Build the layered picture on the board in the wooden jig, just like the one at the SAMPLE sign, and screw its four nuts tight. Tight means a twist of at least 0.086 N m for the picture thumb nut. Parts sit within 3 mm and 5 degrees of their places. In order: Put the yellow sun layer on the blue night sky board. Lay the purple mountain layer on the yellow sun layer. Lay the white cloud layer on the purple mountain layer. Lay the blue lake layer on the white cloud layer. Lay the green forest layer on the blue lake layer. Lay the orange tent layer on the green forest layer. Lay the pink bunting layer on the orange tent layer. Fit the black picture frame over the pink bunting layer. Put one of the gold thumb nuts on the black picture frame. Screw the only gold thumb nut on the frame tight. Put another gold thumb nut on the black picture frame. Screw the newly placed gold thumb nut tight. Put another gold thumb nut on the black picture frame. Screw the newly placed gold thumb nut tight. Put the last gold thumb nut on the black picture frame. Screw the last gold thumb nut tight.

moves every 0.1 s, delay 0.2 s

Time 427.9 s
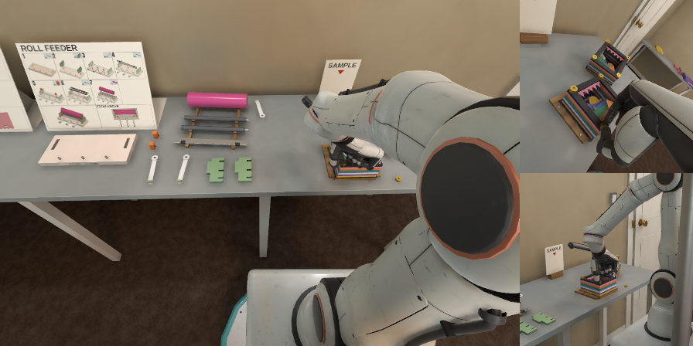C555 R566653366500600502599499517000t524551654i526582656m509562600r486558589l470556581e538530274 E500554

R497502501499557501500t502507497i501494497m500500497r500501497l500501498
R498502502499558501500i501493497m500501497r500501497l501500498
R499502502499557502500t501507496i501492496m500501497r500501497l501500497
R499502502500557502500t501508496m500501497r499501497l500501497
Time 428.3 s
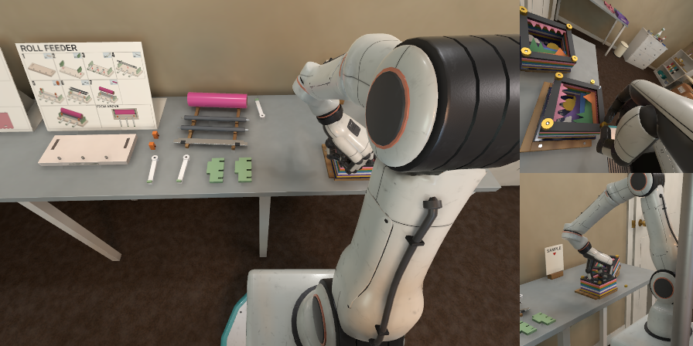C555 R565653366501600502577500436000t524552655i526582657m509562596r486559585l469558578e538537297 E500554

R499502502500557502500i502491496m500500496r499501497l500501497
R500502502500557502500m500500497r499501497l500501498
R500502502501556502500m500501498r500501498l500501498
R500502501501551502500t501504498i500496498m500501500r500501500l501500500
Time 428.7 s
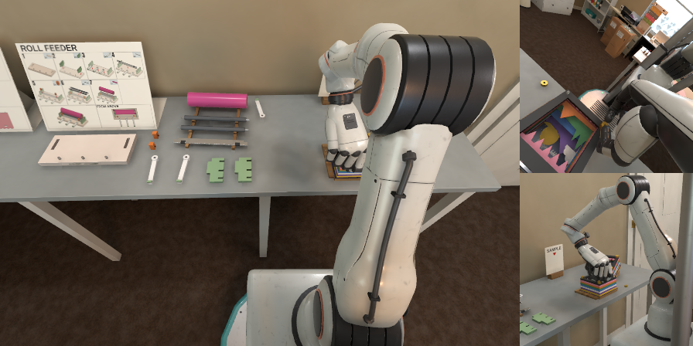C555 R564653367502600500500500400000t524552654i526582656m509563591r485560582l469558574e547544309 E500554

R500502500501545502500t500500501i499500500m500500502r500500501l500499501
R500502500501530502500t500499500i499501500
R500501499501512501500t501498500i500503500r500499501l500500501
R500501499501503501500t501498500i500503500
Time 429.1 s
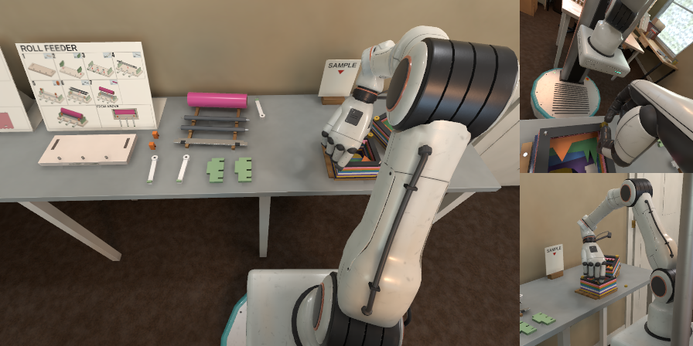C555 R564653368501600499431500427001t523551655i526582656m509563592r486560582l468558574e554544308 E500554

Rt501497500i500503500
Rt500497500
hold
R500499499501496500500m500499504r500499503l501499503
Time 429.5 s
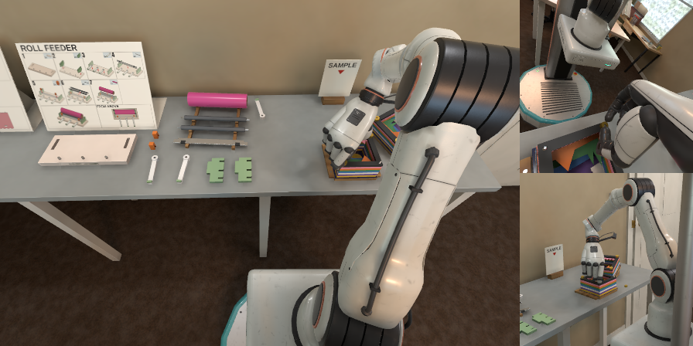C555 R564653368500600500429500429006t524548654i526586656m509563592r486560582l468558575e554544307 E500554

R500499499501482500500m500499508r500497505l501498505
R499498499500466500500m499499509r500496505l500500504
R499499499499453499500m499499507r500497505l500501504
R500499498499446499500m500500503r500500503l501500502
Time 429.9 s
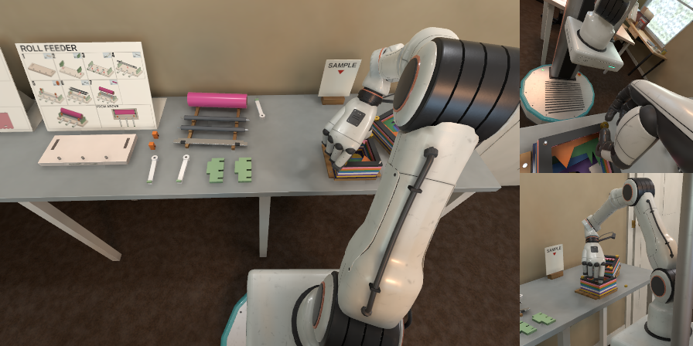C555 R564653368500600501451501413007t524546654i526586656m509562600r486557587l469557579e552544309 E500554

R499499498499443499500m500500503r500500503l501500502
R500499498499443498500r500501502l500499502
R500499498500443498500r500501502l500499502
R501498498500443498500r500501502
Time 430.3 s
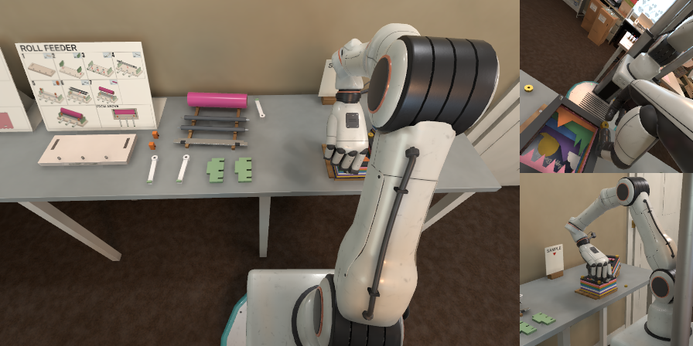C555 R564653367499600501522501402006t524546654i526586656m509562604r486556591l469557582e542541305 E500554

R502498498500443498500r500501502l501499501
R502498498500443499500l501499501
R501498498500444499500l501499501
R501498499501444499500t501500500
